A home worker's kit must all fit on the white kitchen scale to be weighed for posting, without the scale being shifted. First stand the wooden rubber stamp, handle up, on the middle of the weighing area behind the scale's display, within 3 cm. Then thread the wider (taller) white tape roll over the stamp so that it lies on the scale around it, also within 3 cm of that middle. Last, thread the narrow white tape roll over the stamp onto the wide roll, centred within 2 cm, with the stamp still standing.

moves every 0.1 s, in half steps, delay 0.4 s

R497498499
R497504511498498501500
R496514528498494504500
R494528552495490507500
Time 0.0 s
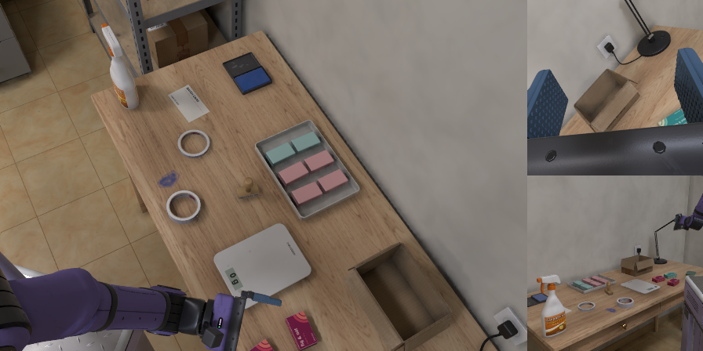C560 R513745309598507483481531407094e424650288

R491540572493488508500
R489550588493486511500
R489554592492484514500
R490554594490482515500
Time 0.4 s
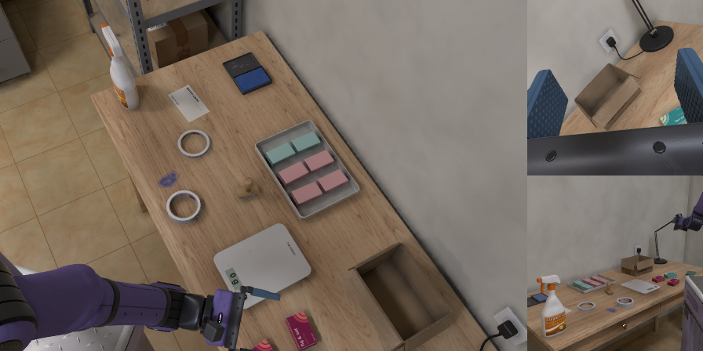C560 R513748313599509486484530406094e425651290

R490552594491482512500
R488552595491482512500
R487554593492482514500
R487554593492482514500
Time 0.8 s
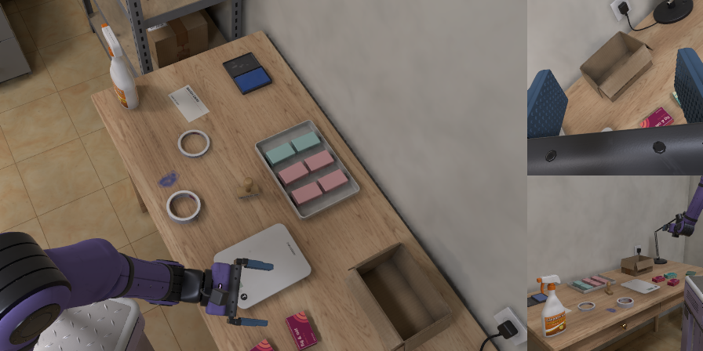C560 R511759332598518496492523403094e432656299

R487554593491482512500
R488552590491482512500e515536549
R487554593490482515500
R488554595490482515500
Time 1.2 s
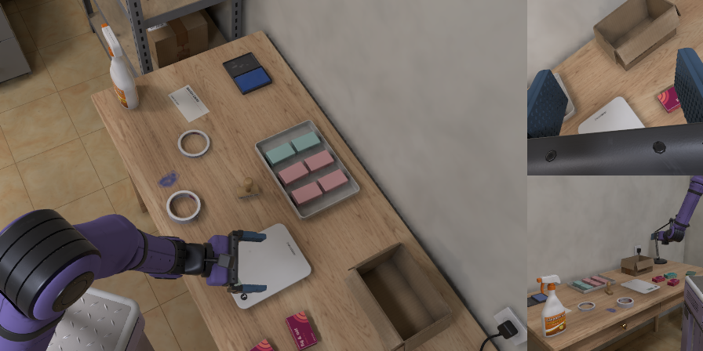C560 R510771353596528507503516401094e437663310

R487554593492482514500
R487554593492482514500
R487554593491482512500
R488552590491482512500
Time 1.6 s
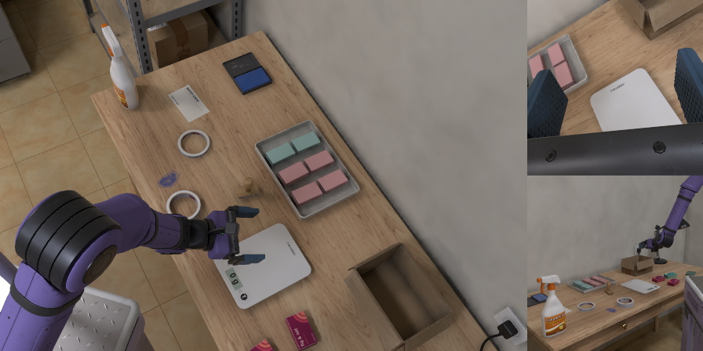C560 R508784373591538517514509401094e441671321

R488554590492482514497
R487556589492482514500
R488558586492482514495
R489562585492482514500
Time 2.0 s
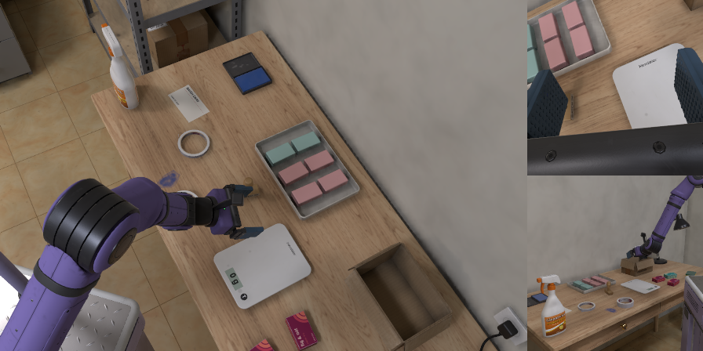C560 R505796394584548525526504404094e445681331

R489564580491482512493
R487568577491482512500
R489566569491482512496
R491556552494486510500
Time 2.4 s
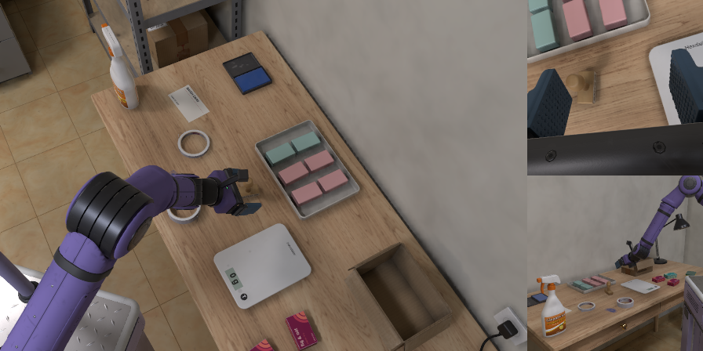C560 R503809414574559532538502408086e448693341

R494538534497490506500
R497520515498494504500
R499506505
hold
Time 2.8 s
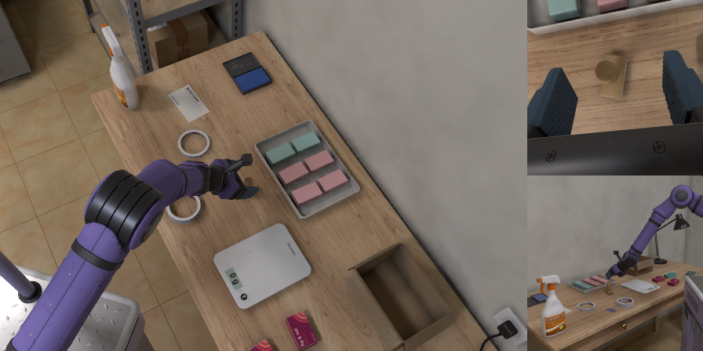C560 R501824430564568537550499413075e450707350

hold
hold
hold
R498496497
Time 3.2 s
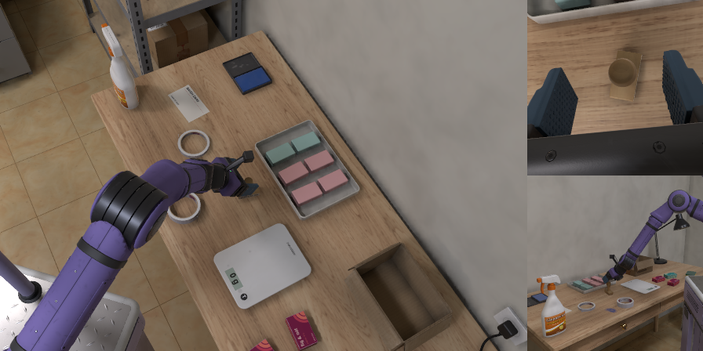C560 R501829434561570538553499415075e451713353

R497494495
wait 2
R498500501500500500493
R504510502
R511524503500500500483
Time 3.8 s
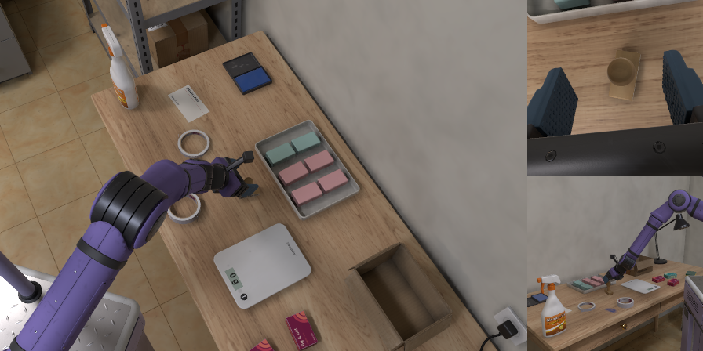C560 R501828433561570538553500415075e451713352

R516538504
R520546507502500499494
R516540507
R509526504
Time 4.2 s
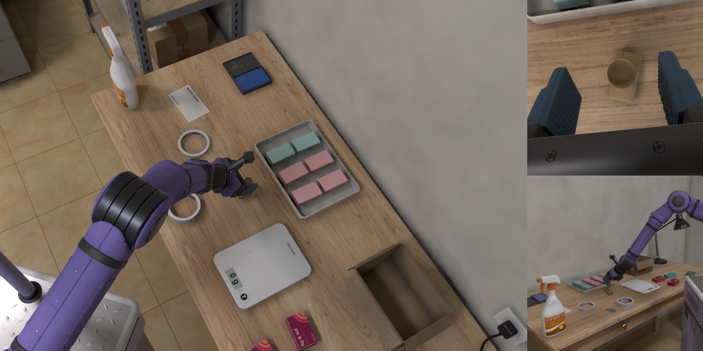C560 R501830434561570538553500415058e451714353

R502512503
hold
hold
R496496498500500500460
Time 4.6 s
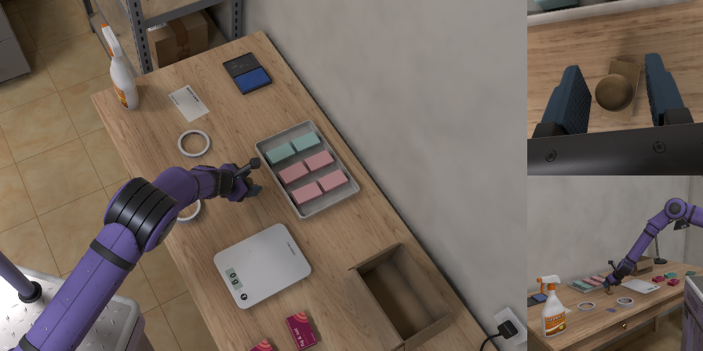C560 R505839435561570538553500415049e454723355

R497496499500500500460
R499496498500500500460
R499498498500500500472
hold
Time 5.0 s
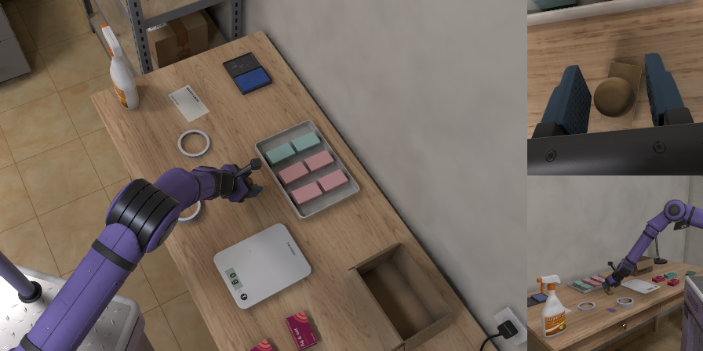C560 R506841436561570538553500415049e454725355

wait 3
R497498499
hold
hold
R496478500
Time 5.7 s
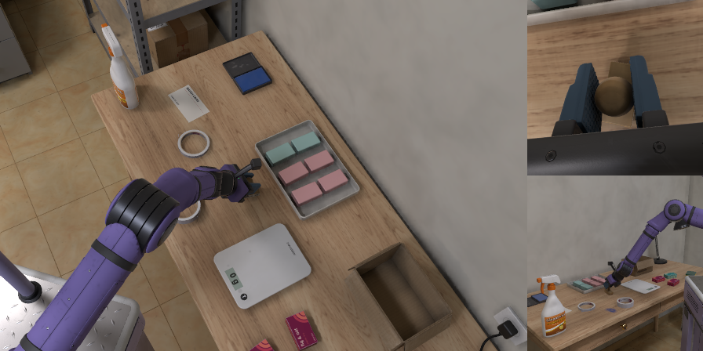C560 R506841436561570538553500415027e454725355

R498454497
R503430482
R511424459500502500500
R517444430500504500500
R523476405500504500500
R528492393500504500500
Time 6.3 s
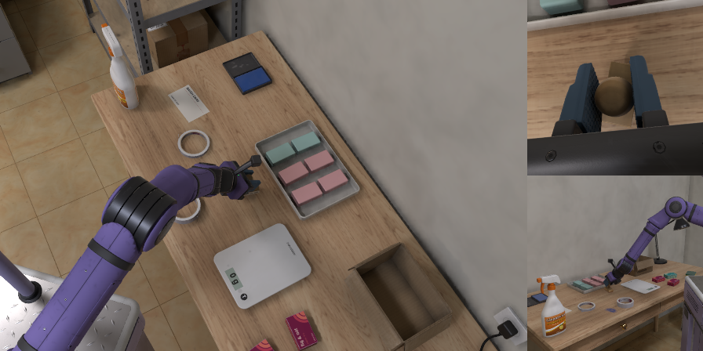C560 R506835435561570538553500415027e454721354

R529496391500504500500
R527498392500504500500
R528502393500504500500
R526510402500504500500
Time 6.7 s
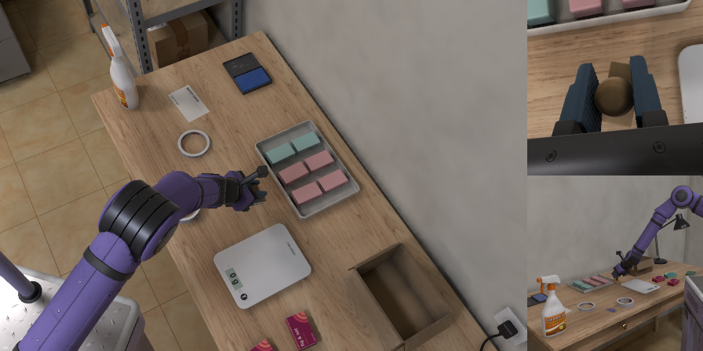C560 R510825419562570537551500414027e456708345

R523518408
R515522434
R508518458500502500500
R504510479
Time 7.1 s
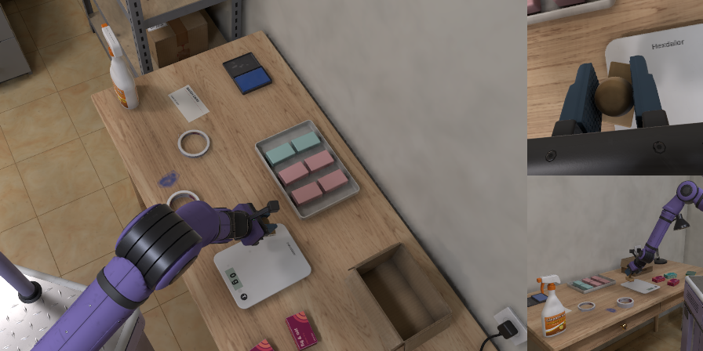C560 R517826395563570535549500413027e466701332

hold
hold
hold
R496510498
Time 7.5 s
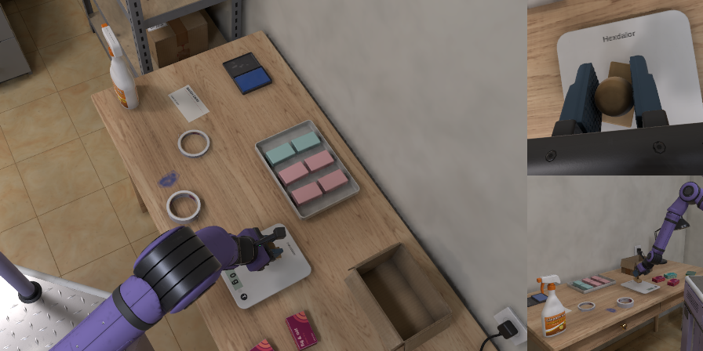C560 R520830383563570534547500412027e474702323

R497522495
R498524497
R497520499
hold
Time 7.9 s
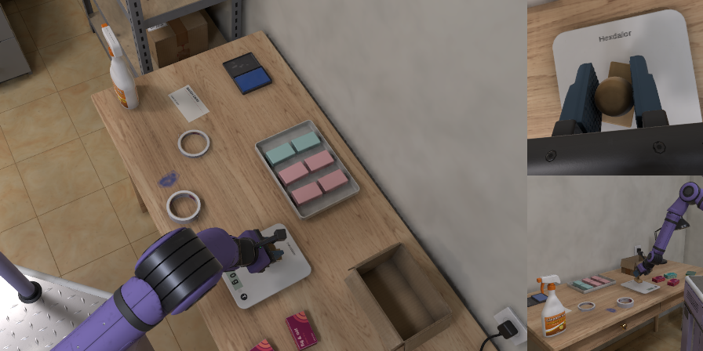C560 R520831382563570534547500412027e474702322

R497500499
hold
hold
R499500498500500500525
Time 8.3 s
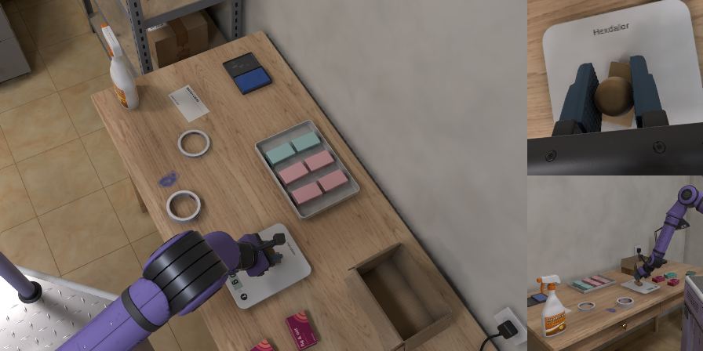C560 R520836382563570534547500412027e477707323

hold
hold
hold
hold
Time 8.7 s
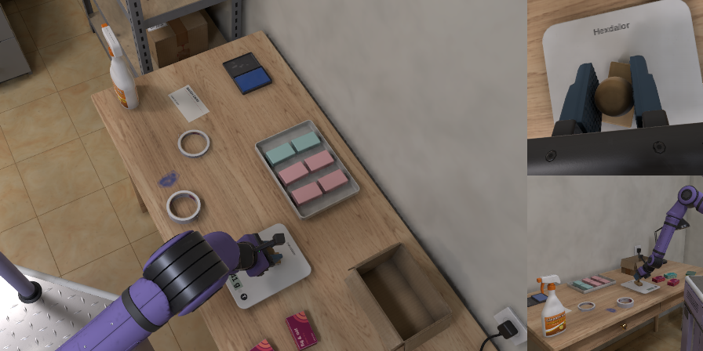C560 R520836382563570534547500412029e477707323

hold
R498476501
R498452501
R494426501
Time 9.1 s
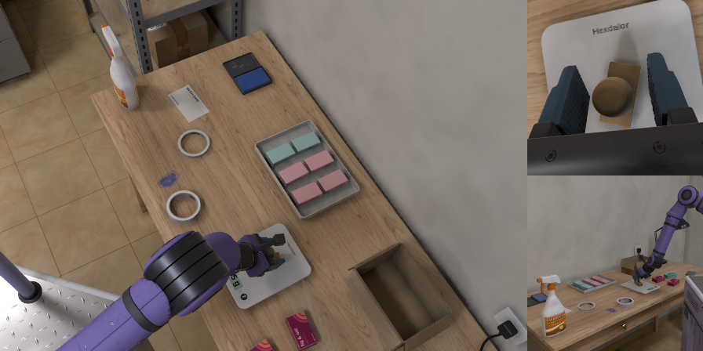C560 R520836382563570534547500412052e477707323

R487412505500498500500
R463420524500494500500e444434503
R435444543500492500500e443454522
R417474556499490498500
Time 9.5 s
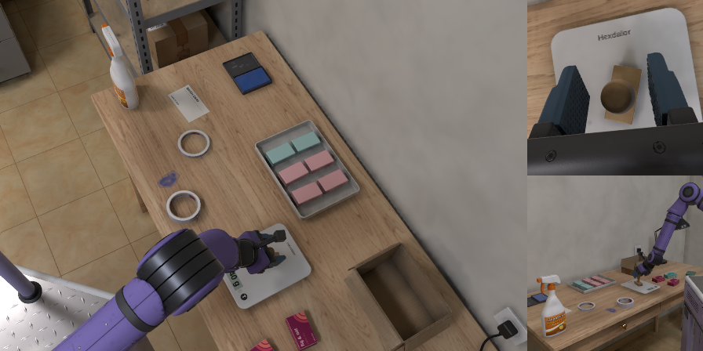C560 R520830382563570534547500412052e475703322

R410496560499488498496
R406512562502486499500
R407520563502486499493
R410526560502488499500
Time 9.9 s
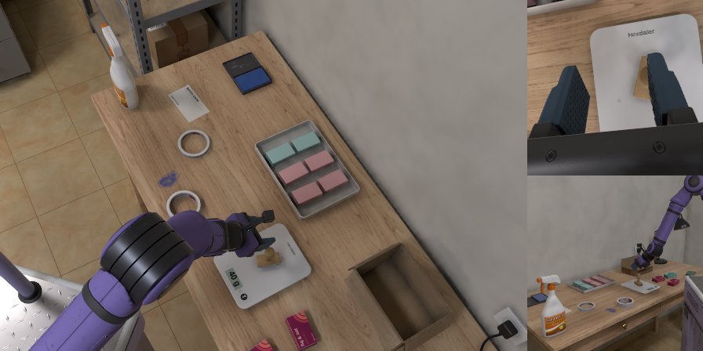C560 R510815389562569537551500414052e464690323

R411530559500488500495
R410534560500488500500
R412538556502488499495
R412540556502488499500
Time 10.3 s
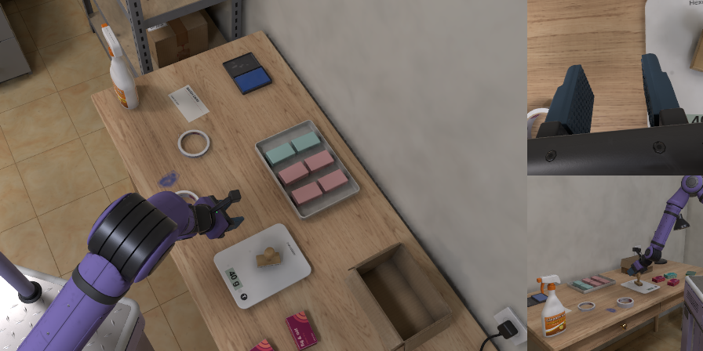C560 R491818402558569543560500420044e458692331

R414538555502488499496e463540556
R414536555502488499500e460540554
R426532548501490497500e468538544
R442524536500492500500
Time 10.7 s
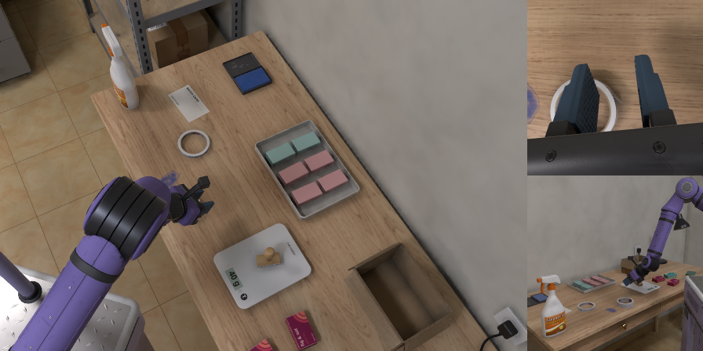C560 R474826413555569548566500425034e453699342

R459516524500494500500
R481506511
R492502502500500500497
R499498498500500500497
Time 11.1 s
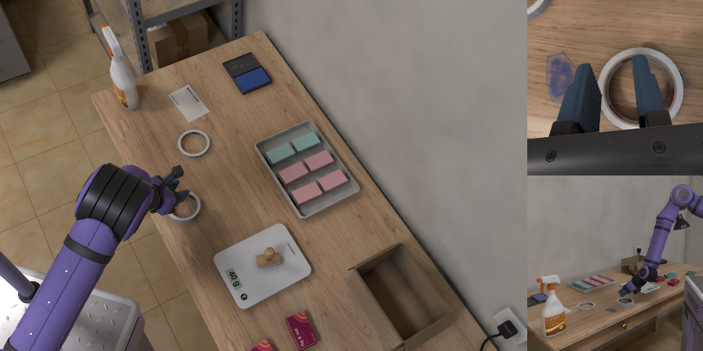C560 R457834425551568553572500430030e445708353

hold
hold
hold
hold
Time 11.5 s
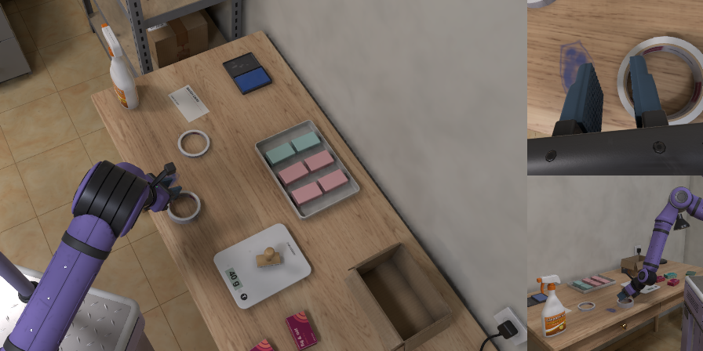C560 R451837428550568554573500432027e443711356

hold
R501498497
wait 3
R501510502
R504524502500500500496
R505534504
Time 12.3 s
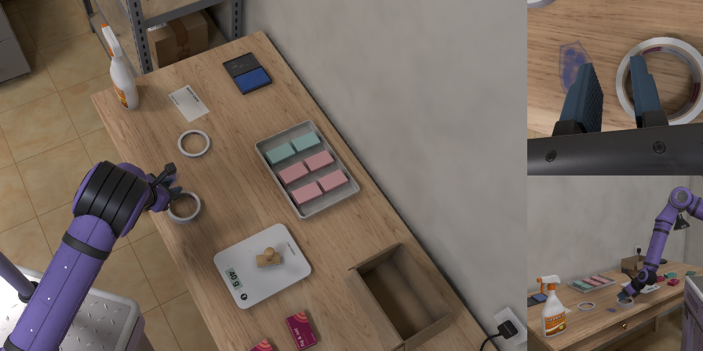C560 R452836428550568554574500432027e443711356

R504534502502500499495
R500530500
R499522498
R497510499500500500500
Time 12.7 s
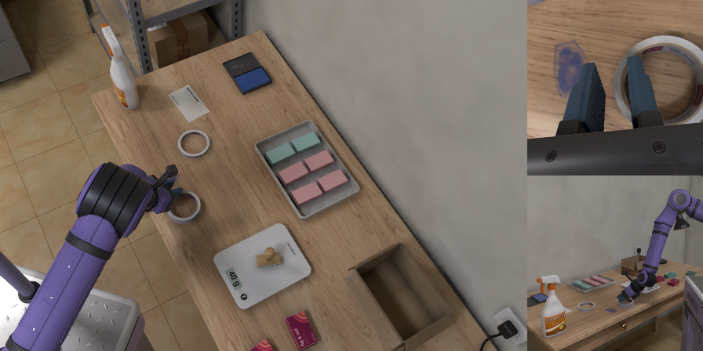C560 R453840429550568554573500432023e444713357

hold
R499498498
R499498498500500500496
hold
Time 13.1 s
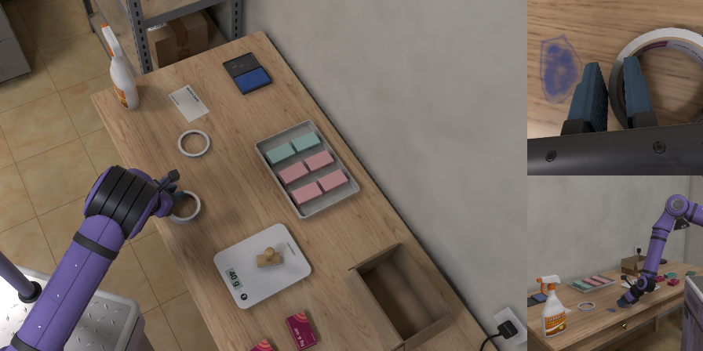C560 R453847429550567554573500432018e445720359

R497498499500500500496
hold
R497498499500500500497
hold
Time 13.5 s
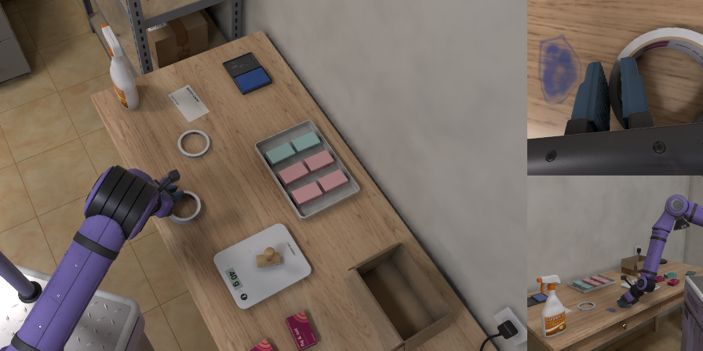C560 R453847429550568554573500432014e445720359

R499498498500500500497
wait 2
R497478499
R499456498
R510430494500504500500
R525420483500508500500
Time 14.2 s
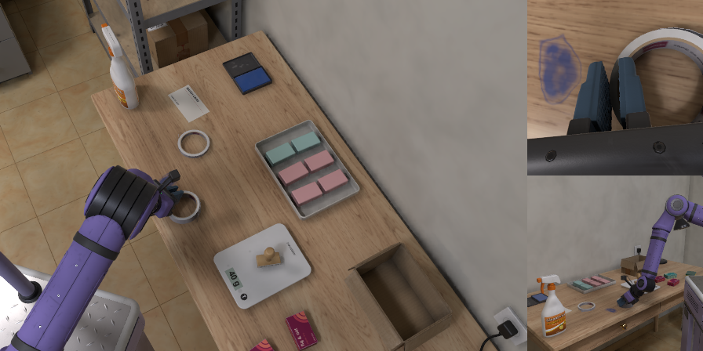C560 R453847429550568554573500432011e445720359

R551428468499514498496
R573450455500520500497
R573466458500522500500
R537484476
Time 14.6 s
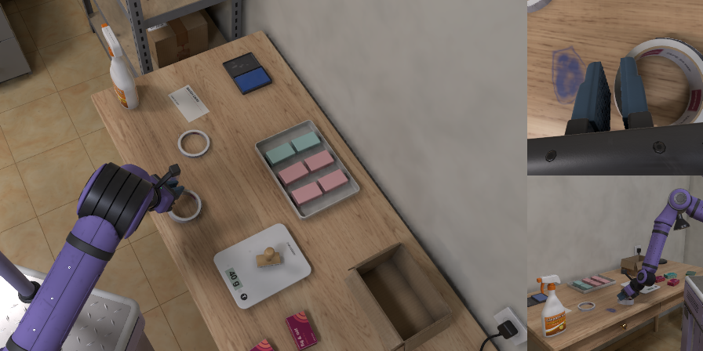C560 R455836428551568553572500431013e444713356

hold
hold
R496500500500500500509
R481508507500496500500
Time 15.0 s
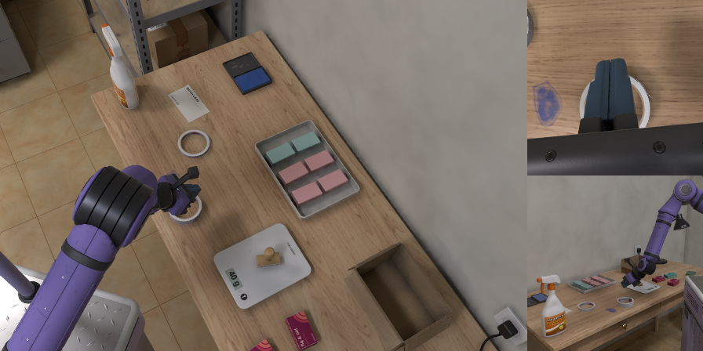C560 R469826420558568546562500422000e447702348

R463520517500490500514
R443532526500486500500
R432540530502484499506
R439534526502486499500
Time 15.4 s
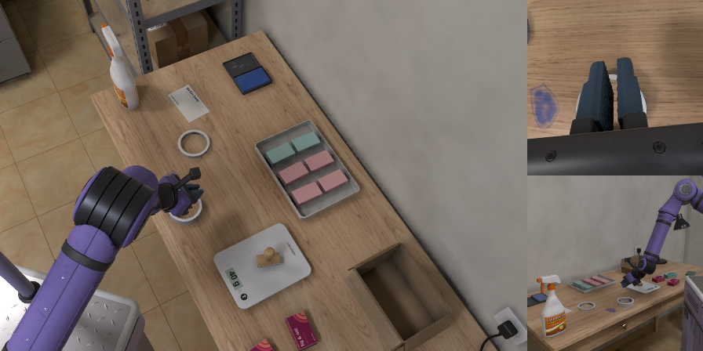C560 R469827420558568546562500422008e447701348

R460522519500490500500
R480510509
R491502501500498500500
hold
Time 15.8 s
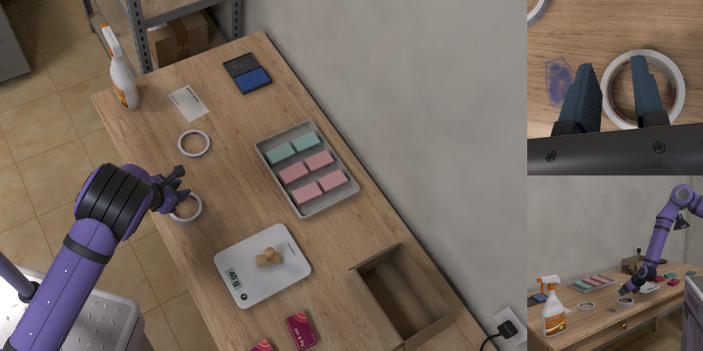C560 R456835426552568552570500429028e445708353

hold
R501510502
R505524504500500500496
R505532504
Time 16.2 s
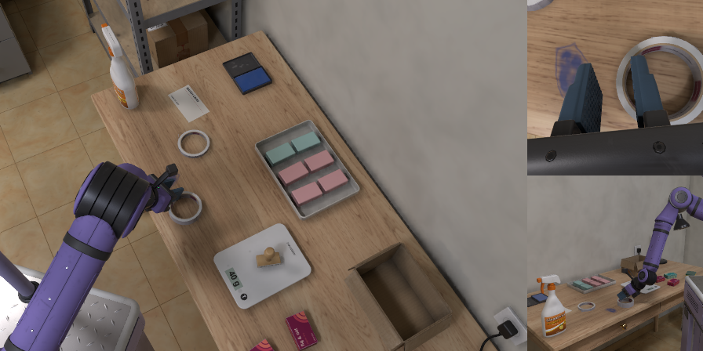C560 R453837428551568553572500431028e443711356

R504534502500500500496
R500530500
R499522498
hold
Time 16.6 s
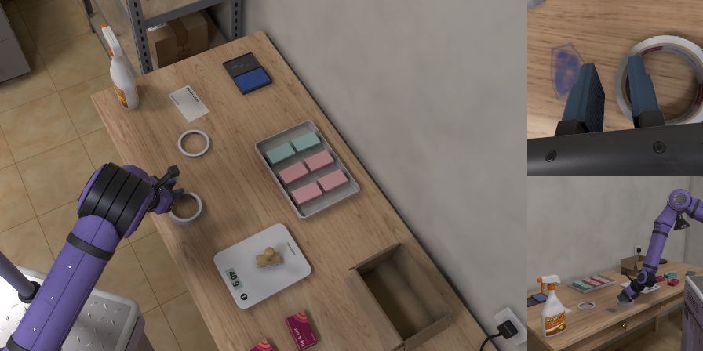C560 R454840428551568553572500431024e444713357

hold
R497498499
R497498499502500499496
hold
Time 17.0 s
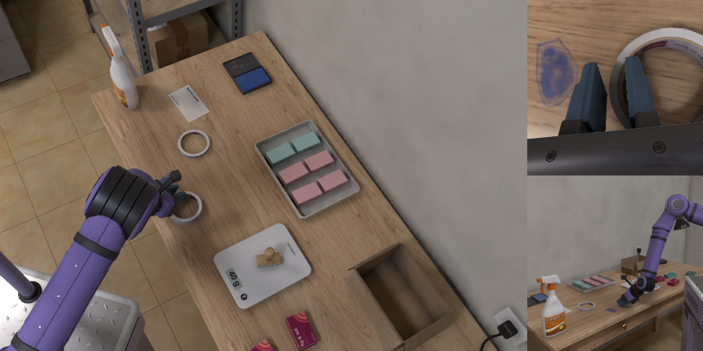C560 R454847428551568553572500431020e445719359

R499498498500500500496
hold
R500498500499500498497
hold
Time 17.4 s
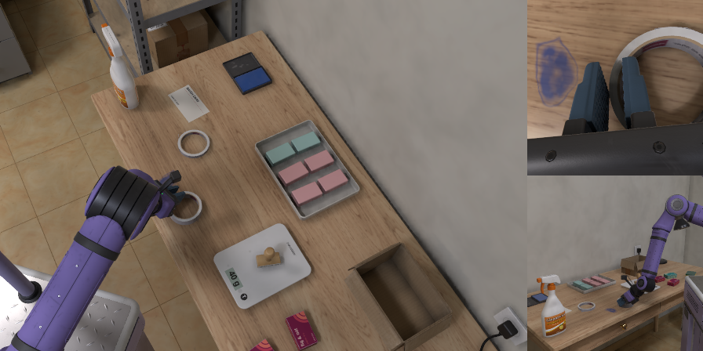C560 R454846429551567554572500431016e446720359

R497498499500500500497
hold
R497498499500500500497
hold
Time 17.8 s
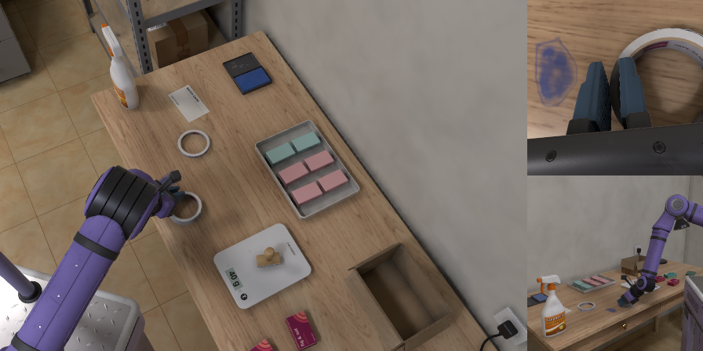C560 R454846429551568553572500431012e445720359

hold
R499498498
R499494498
R499478498
R499458498
R508434493500502500500
R523420484500506500500
R549430469500512500500
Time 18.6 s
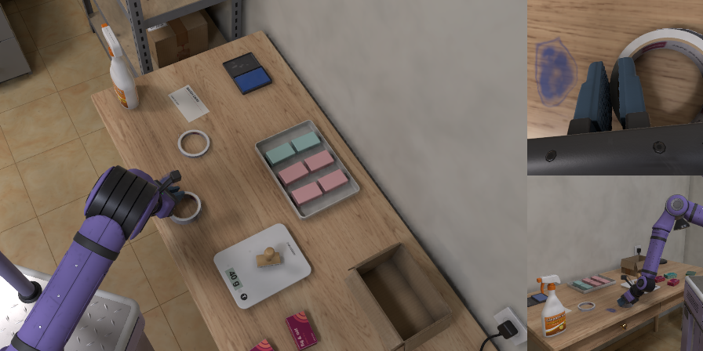C560 R454846429551568553572500431011e445719359

R572448456500518500500
R585460448500522500500
R585464448500522500500
R587466447499522498500
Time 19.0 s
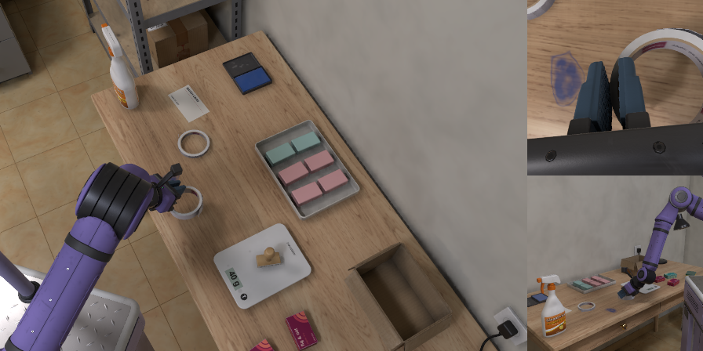C560 R457834427552568552571500430011e444708354

R588468444499522498500
R584468446500520500500
R589470446500522500500
R589480446500522500500
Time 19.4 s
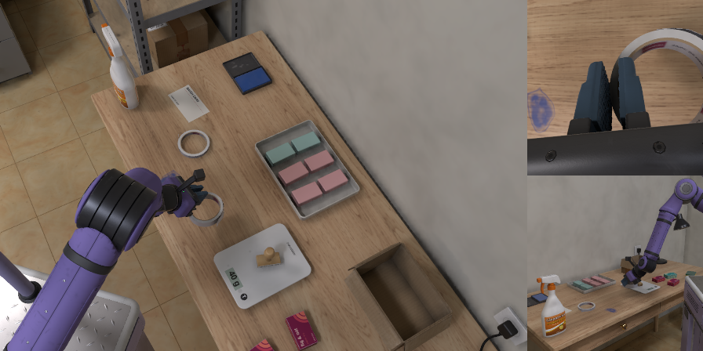C560 R474824417559568544560500420011e449699345

R586492445500518500500
R586500445499518498500
R576508451499516498500
R556508465500510500500
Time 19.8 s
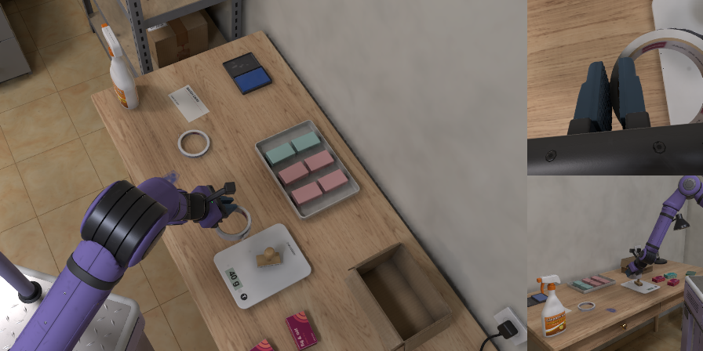C560 R491819406564568535548500412011e454694337

R536504474500506500500
R516500488501504497500
R502498496
hold
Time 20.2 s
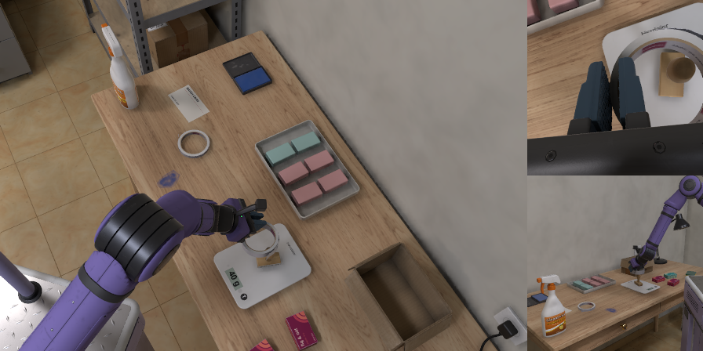C560 R512818394569568525534500406011e460695332

hold
hold
hold
hold
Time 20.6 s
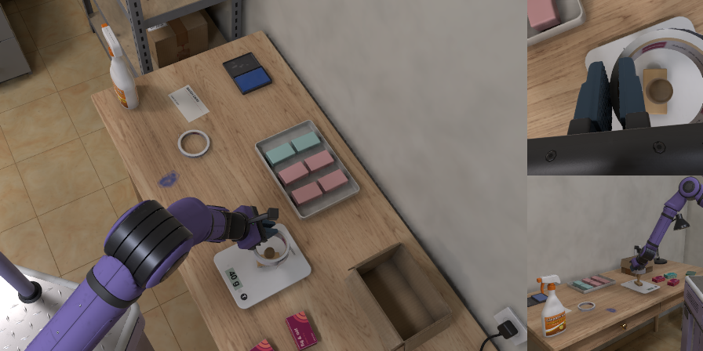C560 R517820391570567523531500405011e463696331

R497496502
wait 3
R497514499
R496536500
R497558499
